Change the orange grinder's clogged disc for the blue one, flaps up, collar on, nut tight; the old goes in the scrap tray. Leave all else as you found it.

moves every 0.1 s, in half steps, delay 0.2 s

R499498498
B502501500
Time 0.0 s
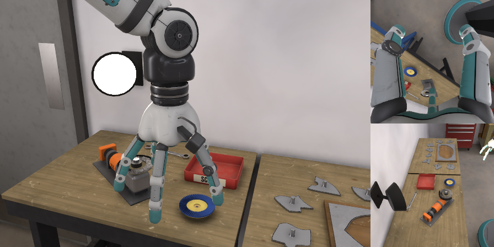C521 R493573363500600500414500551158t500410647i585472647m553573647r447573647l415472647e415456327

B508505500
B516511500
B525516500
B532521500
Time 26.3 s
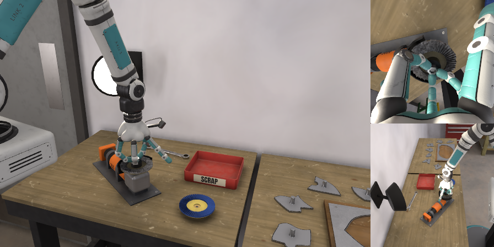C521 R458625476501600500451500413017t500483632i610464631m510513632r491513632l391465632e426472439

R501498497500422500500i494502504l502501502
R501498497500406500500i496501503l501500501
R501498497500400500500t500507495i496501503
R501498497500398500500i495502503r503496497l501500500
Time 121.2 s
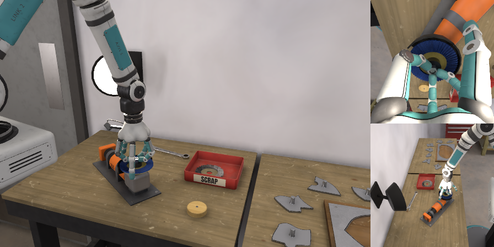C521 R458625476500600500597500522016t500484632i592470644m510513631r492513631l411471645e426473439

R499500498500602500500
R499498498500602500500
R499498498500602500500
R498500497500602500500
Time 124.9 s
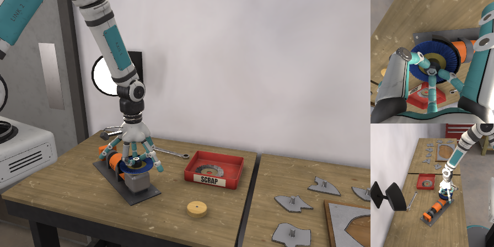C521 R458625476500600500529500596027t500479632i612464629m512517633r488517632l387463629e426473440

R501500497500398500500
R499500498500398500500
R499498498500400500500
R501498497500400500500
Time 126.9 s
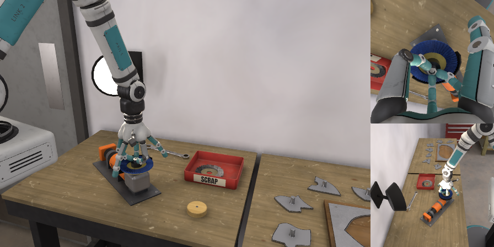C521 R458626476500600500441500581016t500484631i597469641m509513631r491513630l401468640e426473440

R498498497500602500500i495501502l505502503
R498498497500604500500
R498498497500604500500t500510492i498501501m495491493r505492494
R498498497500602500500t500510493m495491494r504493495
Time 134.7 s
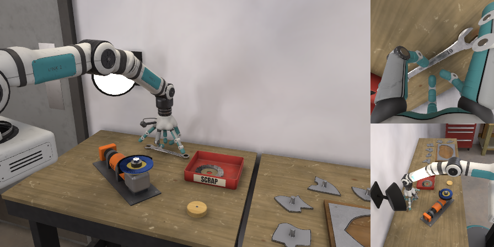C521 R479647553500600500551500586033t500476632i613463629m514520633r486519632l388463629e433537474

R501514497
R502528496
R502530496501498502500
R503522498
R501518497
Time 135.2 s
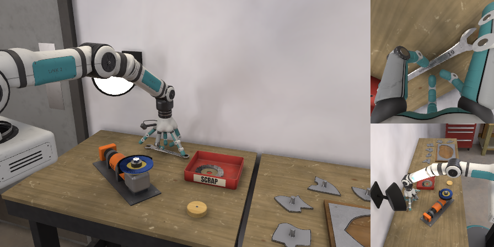C521 R479651552500600500551500586033t500476632i613463629m514520633r486519632l388463629e433541474

R499514496
R499508496
hold
hold
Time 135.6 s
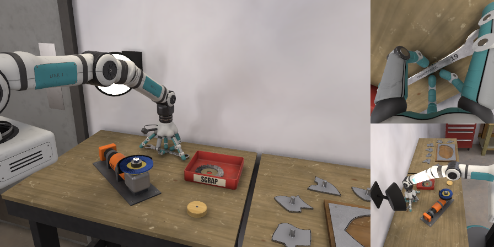C521 R479656553499600500550500587033t500476632i613463629m514520633r486519632l388463629e434546474

Rt500502500m499499500r501499500
Rt500505500m497496500r503496500
hold
Rt500504500m497496500r503496500
Rt500504500m497496500r503496500
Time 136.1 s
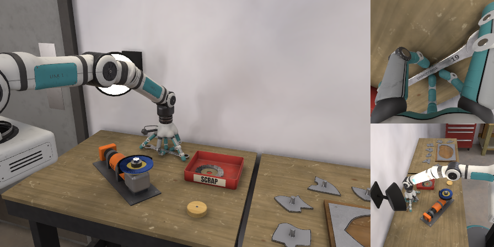C521 R479656553499600500550500587027t500479632i613463629m513518633r488517633l388463629e434546474

Rt500504501m497496500r503496500
Rt500499500m500499499r500499499
Rt500502498i499500501m499498498r501498498l501501501
Rt500505495i495502505m498496496r502496496l504502504
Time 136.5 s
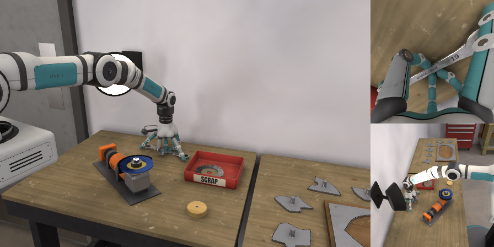C521 R479656553499600500550500587020t500482633i613463629m510515634r490514634l388463629e434546474

Rt500507495i494502505m497495496r503495496l506502505
Rt500506496i494502505l506502505
Ri494502505l506502505
Rt500503499i494502505m499497499r501497499l506502505
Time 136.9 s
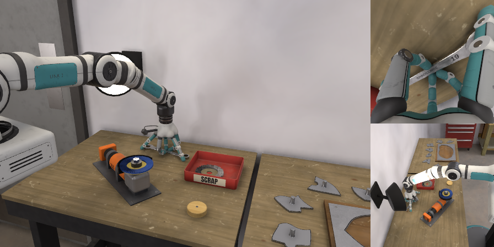C521 R479656553499600500550500587017t500483631i608465634m509514632r491513632l392465633e434546474

Rt500502499i494502505m500498499r500498499l506502505
Ri497501502l506502505
Ri500500499m500497499r500497499l505501503
R499492498l502501502
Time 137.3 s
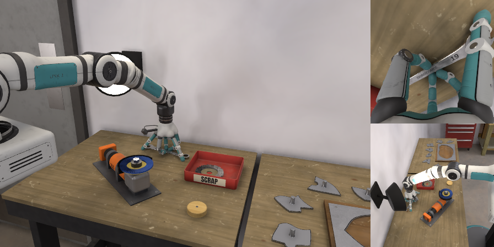C521 R479656552499600500550500587018t500483632i605466636m509514632r491513632l394466636e434546474

R499486498
R496482501
R491482504t500505497m499497498r501497498l499499499
R483488506
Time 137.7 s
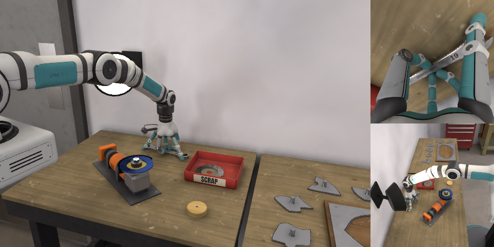C521 R479654553499600500550500587018t500482632i601467639m509514632r491513632l396466637e434545474

R479494509t500506496i503499498m499496497r501496498l501500500
R487500506t500506496i502499499m499495497
R496506501t500507495i501500499m498494497r501495498l501501501
R499510496
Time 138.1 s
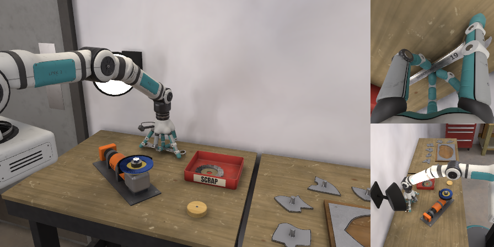C521 R475653555499600500550500587017t500483633i601467639m509513632r491513632l398467639e432543475

R501510497t500508494i497501502l499500499
Ri495501503
R499502496
Ri495502503r501495497l505501503
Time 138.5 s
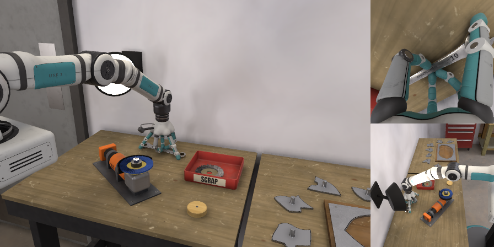C521 R475655555500600500550500587016t500483632i601467639m509513632r491512632l399467639e432546475

Ri495502503l506502504
R501496497
Ri494502503m499494497l506502504
hold
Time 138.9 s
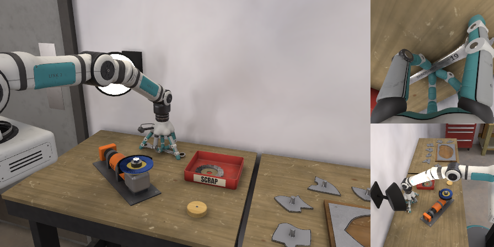C521 R475655555499600500550501587016t500483633i599468640m509513632r491512632l399467639e432546475

Ri494502503
R501496497i493502504m500495497
hold
hold
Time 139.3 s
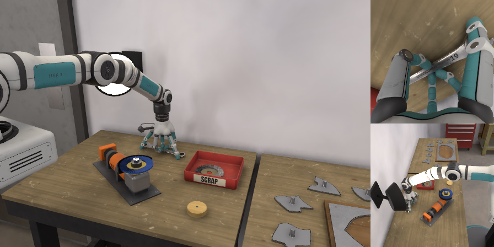C521 R475654555499600500550501587016t500483633i596468641m509513632r491512632l401468641e432546475

R499498496500500500500
Ri497502502r500495498l502501501
R501500497t500504497i499501501m500497499r500498499l501500500
Rt500500499i501500500m500500501r501500500l499500500
Rt500499500m500501500r500501500l500500501
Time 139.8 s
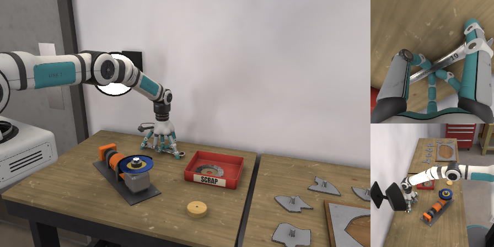C521 R475654555499600500550501587016t500483633i594469643m509513632r491512632l403469641e432545475

Rm501501500r499501500
Rt500499499i501499499m501501499l499500499
Rt500498499m502501499r498501499
Rt500495500i501499499m504505500r496505500l499499499
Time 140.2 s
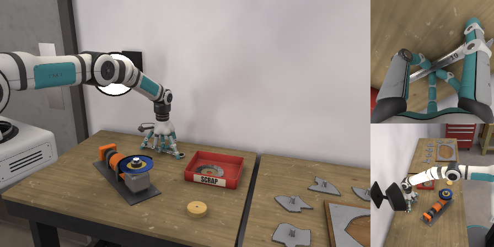C521 R475654555499600500550501587018t500481633i595468643m509514633r491513633l401468641e432546475

Rt500492500i508498494m506507500r495508500l493497494
Rt500491500i510498493m506508500r494509500l490497492
Rt500495500i515496488r496506500l489496491
Ri510497492
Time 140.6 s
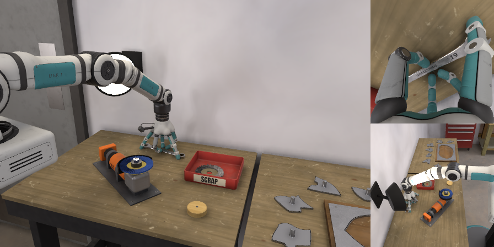C521 R475654555499600500550501587029t500476633i598467641m513518632r487517632l399467639e432546475

Rr499502501
Ri503499498l498500498
hold
Rl499500499
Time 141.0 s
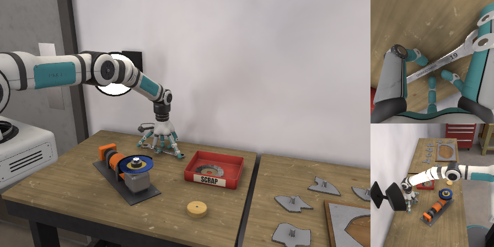C521 R475654555499600500550501587041t500471633i611464630m517523632r483523632l388463630e432546475

hold
hold
R499488496t500496500m502503501r498503500
R499472496502500499500
R508462490499484496500t500497501
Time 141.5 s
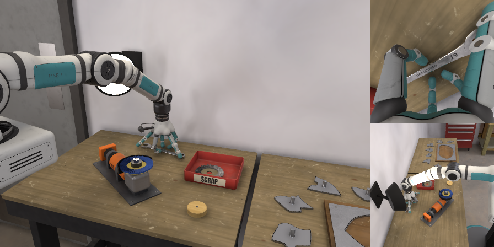C521 R475654555499600500550501587042t500471633i613463629m517523632r483524633l387463629e432546475

R518464484496458493500
R527474480492438491500
R534486475488426489500
R537494476485420488500
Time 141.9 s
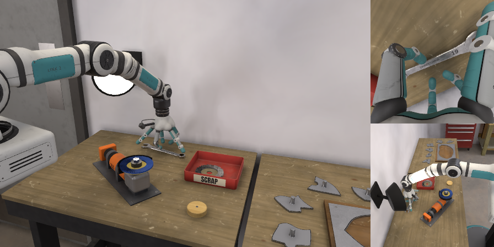C521 R477648554502600499536500593049t500467633i613463629m518526633r481526633l387463629e432537475

R536496474482418490500
R536498474480418491500
R536498474478418493500
R534498475477422494500
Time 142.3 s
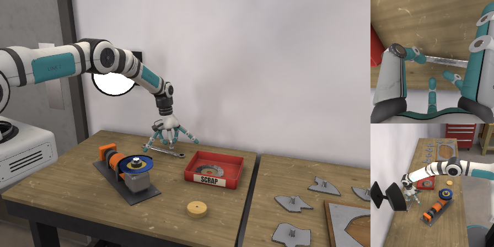C521 R485646549513599492478510597049t500467634i613463629m519526633r481526633l387463629e433537475

R532498476476430496500
R526498481479444497500
R517498486486462497500
R509498492493480500500
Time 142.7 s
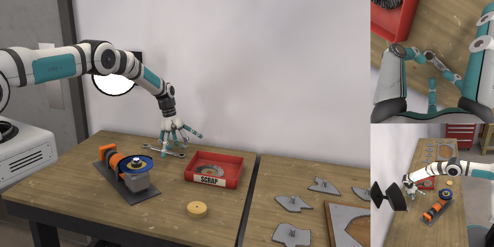C521 R493646544523596486428527565049t500467634i613463629m519526633r481526633l387463629e433538474

R503498493497492499500
hold
hold
hold
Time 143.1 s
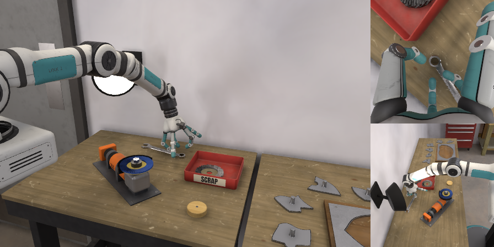C521 R496646542527595484418531547049t500467634i613463629m519526633r481526633l387463629e434538474

R497512495500504500500
R495526492500506500500
R495528492
R498520494
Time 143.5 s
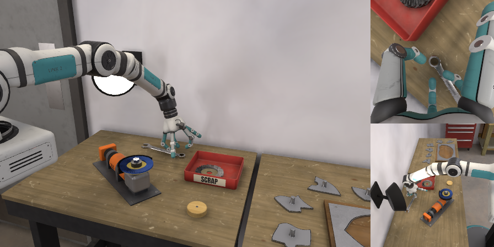C521 R496647542527595484418532548049t500467634i613463629m519526633r481526633l387463629e434539474

R498518494
R499514496
hold
hold
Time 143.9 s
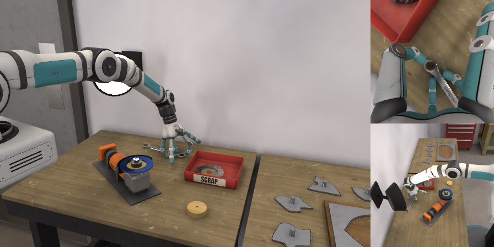C521 R495653541527595483419532550049t500467634i613463629m519526633r481526633l387463629e433543474

Rm501501501r499500501
hold
Rt500502499m499499500r501498500
Rt500505499m497496500r503496500
hold
Rm497496500r503496500
Rm497496500r503496500
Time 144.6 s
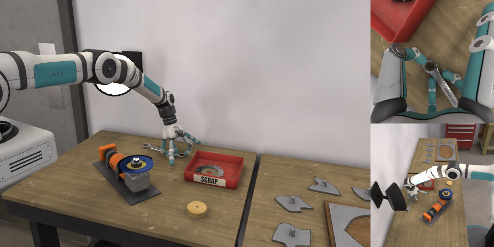C521 R495654541527595484419531550045t500470633i613463629m518524633r482524633l387463629e433544474

Rt500504500m500501500r500501500
Rt500503499m499499499r501499499
Rt500507496i498501502m496495496r504496496l504501504
Rt500511492i495502504m493491493r508491493l506502505
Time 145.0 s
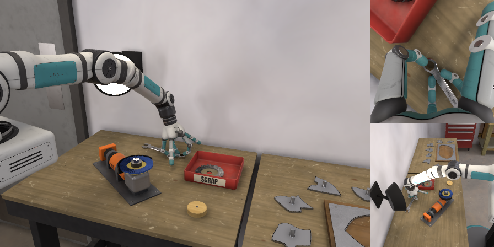C521 R495654541527595483419532550037t500473633i613463629m516521633r484521633l387463629e433544474

Rt500512492i493503506m491490492r509490492l506502505
Rt500508496i494502505m492492494r508492494l506502505
Rt500503500i494502505m492495496r507495496l506502505
Rt500490508i507498494m500505504r500505504l494498494
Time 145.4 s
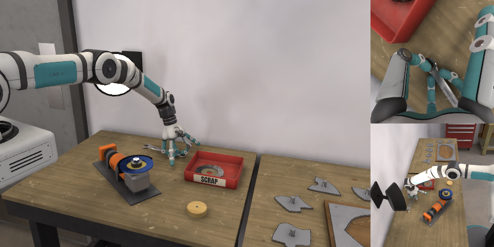C521 R495654541527595483419532550023t500485626i608465633m515515630r485515629l393465634e433544474

Rt500489508i508497493m501507505r500507505
Rt500490506m500508504r500507505
Rt500497502m498506502r502505503l496499497
Rm497505501r503504501l499500500
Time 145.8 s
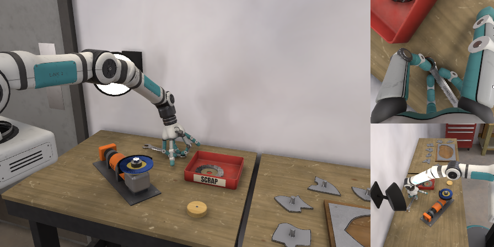C521 R495654541527595483419532550028t500480631i610464632m516516632r484517632l391465632e433544474

Rl499500500
Rm497502500r503502500
R498496497m496501500
R499490496r504501499
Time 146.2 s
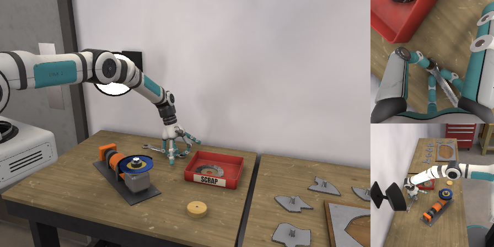C521 R495654541527595484419532550034t500477633i613463629m515521634r485521634l387463629e434544474

R501478497502502503500m496500499r504500498
R501464497505502508500m496499498r504499498
R502454496507500510500m496498497r504498497
R501454494508500512500m495497497r505497497
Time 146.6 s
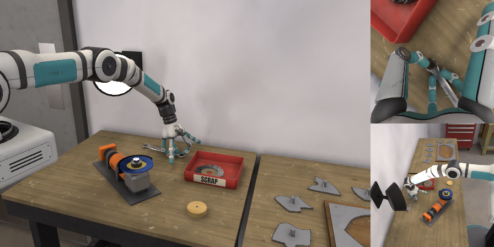C521 R495652541526595484419530550035t500477633i613463629m515522635r485522635l387463629e434542474

R501458497507500510500
R501464497505500508500m495495496r505496496
R501478497r505495495
Rt500499501m494494495r506494495
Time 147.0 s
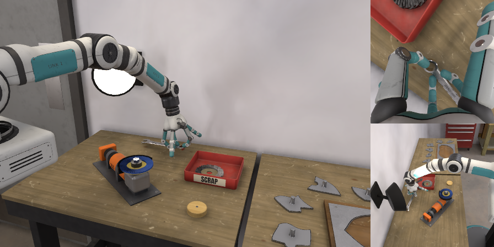C521 R495643541519598489417522552035t500477632i613463629m515522635r485522635l387463629e436532472

R501498497501500502500r506495495
Rm494495495r506495495
Rm494495494r507495494
Rt500499502
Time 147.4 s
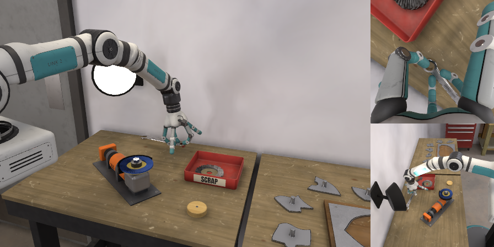C521 R495641541517598490417520552033t500477632i613463629m515520634r485520634l387463629e436530472

Rm493495494
Rr507496494
hold
Rm492496494
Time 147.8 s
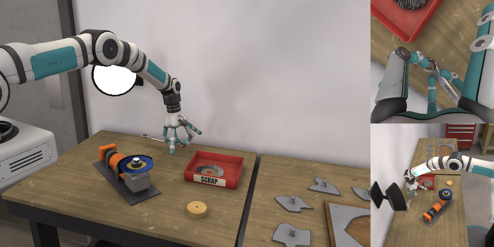C521 R495641541517598490417519552031t500477632i613463629m515519633r485519633l387463629e436530472

Rr508496494
B499500500
Rm491497494 B491500500
B477500500
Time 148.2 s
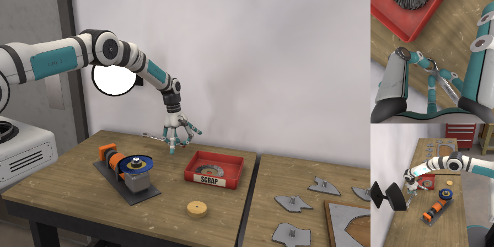C521 R495641541517598490417519552031t500477632i613463629m515518633r485518633l387463629e436530472

Rr509497494 B468500500
Rt500498502 B471500499
Rm490497494r510497494 B484500499
hold
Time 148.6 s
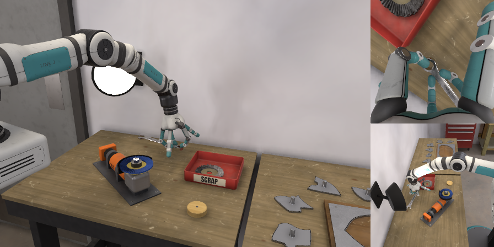C521 R491641534516598490417519552031t500477632i613463629m515518633r485518633l387463629e432529464

hold
hold
Rm489497494r511497494
hold
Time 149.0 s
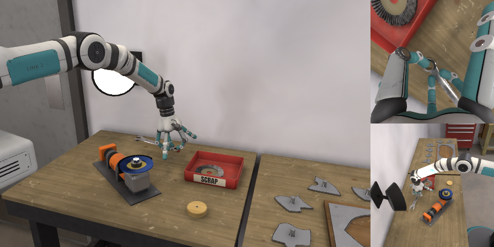C521 R489641530516598490417519552031t500477632i613463629m515518633r485518633l387463629e430531461

hold
hold
Rm488498494r512497494
hold
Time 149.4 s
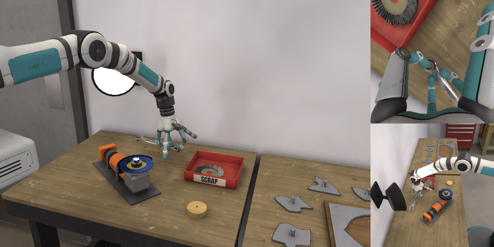C521 R489640530517598490417519552031t500477632i613463629m515518633r485518633l387463629e430530461

R501498497500500500500r512498494
hold
R498490497r513498494
R498474497t500497503m487498494
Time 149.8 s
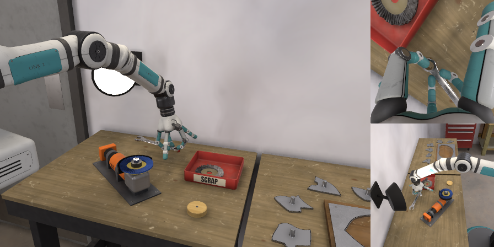C521 R489641530517598489417520552031t500477632i613463629m515518633r485518633l387463629e430530461

R498454494503504501500
R494434487503510501500m487498493
R486420471506524501500m486498493r513497493
R474416450511544502500
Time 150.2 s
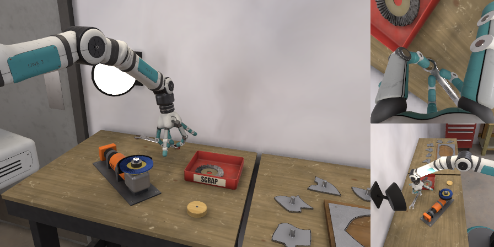C521 R489636530517598490418520553031t500478632i613463629m515519633r485519633l387463629e430525460

R463426429514564503500r514497493
R454448415514578503500m486498492
R453472409513584506500r514498492
R452488407513586506500t500496502
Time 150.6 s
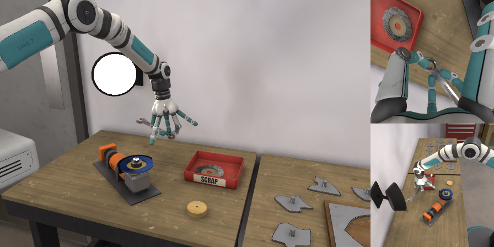C521 R483619520514599492439515578031t500478633i613463629m515519633r485519633l387463629e427502453

R450496406512588507500m485498492
R450498406512588507500r515498492
R451498410509586506500
R454498415507580507500
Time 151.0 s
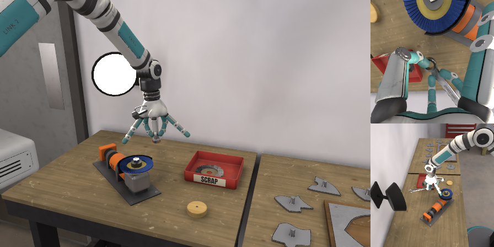C521 R472616500507600495499505600031t500477632i613463629m515519633r485519633l387463629e423485442

R461498425504570507500t500497503
R469498441503556505500m484498491r515498491
R478502459503538505500
R489514479502518503500
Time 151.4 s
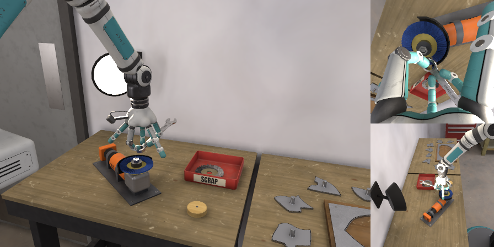C521 R462616482500600499557501582031t500477632i613463629m515519633r485519633l387463629e420475432

R498522494r516498491
hold
hold
Rm484498491
